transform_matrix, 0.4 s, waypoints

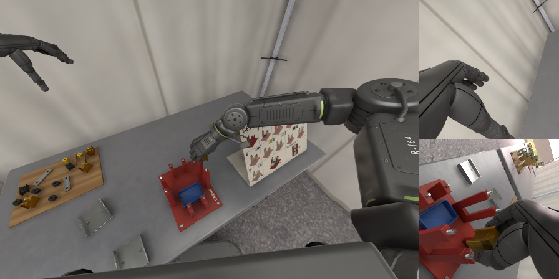R 418 -6 967, 27 15 -95, -52 85 -1, 21, tips 14 21 104, 18 54 106, 3 54 105, -10 52 103, -23 50 92. L 543 361 1228, 27 -10 -96, -90 32 -29, 81, tips 13 10 103, 18 -89 104, 3 -90 105, -11 -90 102, -24 -88 86. Base. Camera 131 -6 1406, 64 -6 -77, -9 -100 0
right matrix: -0.809 -0.522 0.271 0.418 -0.500 0.853 0.150 -0.006 -0.309 -0.014 -0.951 0.967; gripper: 0.021; thumb: 0.014 0.021 0.104; index: 0.018 0.054 0.106; middle: 0.003 0.054 0.105; ring: -0.010 0.052 0.103; little: -0.023 0.050 0.092
left matrix: -0.336 -0.901 0.274 0.543 -0.942 0.321 -0.099 0.361 0.001 -0.291 -0.957 1.228; gripper: 0.081; thumb: 0.013 0.010 0.103; index: 0.018 -0.089 0.104; middle: 0.003 -0.090 0.105; ring: -0.011 -0.090 0.102; little: -0.024 -0.088 0.086
base: 0.000 0.000 0.000

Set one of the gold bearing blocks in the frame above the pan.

right matrix: -0.806 -0.522 0.279 0.417 -0.500 0.853 0.149 -0.006 -0.315 -0.020 -0.949 0.929; gripper: 0.006; thumb: 0.014 0.037 0.100; index: 0.017 0.046 0.103; middle: 0.003 0.051 0.104; ring: -0.010 0.049 0.101
left matrix: -0.336 -0.901 0.275 0.543 -0.942 0.320 -0.100 0.361 0.002 -0.292 -0.956 1.228
